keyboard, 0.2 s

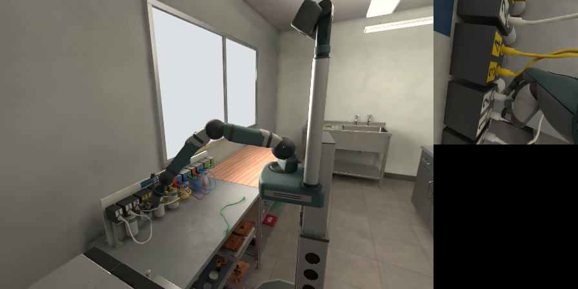R -431 593 965, -87 39 -30, 25 87 42, 1, tips 9 36 104, 18 59 108, 6 44 69. Base. Camera 768, -1 25 97, 100 4 0

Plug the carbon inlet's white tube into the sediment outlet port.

> d8 f1 s3 x1 thumb 0 1 -1 index 1 -1 0
